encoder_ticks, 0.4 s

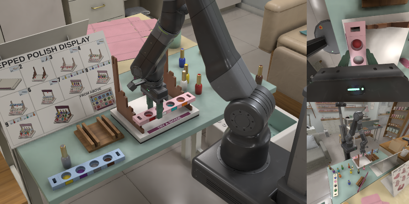R joints -16 38 111 0 31 114, 433 41 81, 0 0 -100, 99 -12 0, 48. Torso joints 539. Base. Camera -408 765 921, 62 -53 -58, -67 -74 -3
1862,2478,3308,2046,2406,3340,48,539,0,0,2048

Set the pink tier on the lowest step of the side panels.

1864,2492,3305,2043,2395,3341,39,539,0,0,2048
